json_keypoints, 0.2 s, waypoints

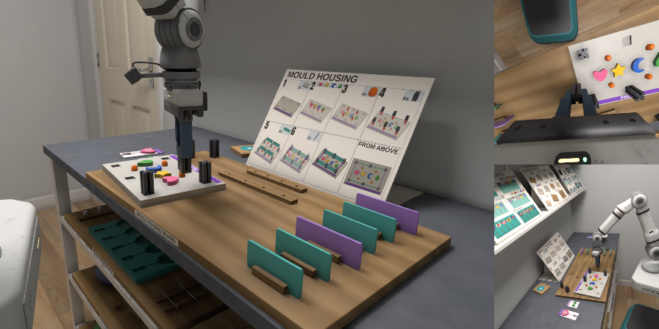R 433 191 121, 1 0 -100, 0 100 0, 19. Camera 241 -497 305, 41 86 -29, 90 -43 2
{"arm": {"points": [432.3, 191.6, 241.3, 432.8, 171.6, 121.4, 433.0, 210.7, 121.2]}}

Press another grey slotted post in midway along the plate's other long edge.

{"arm": {"points": [400.0, 241.2, 240.9, 400.4, 231.4, 120.9, 399.2, 251.4, 120.9]}}
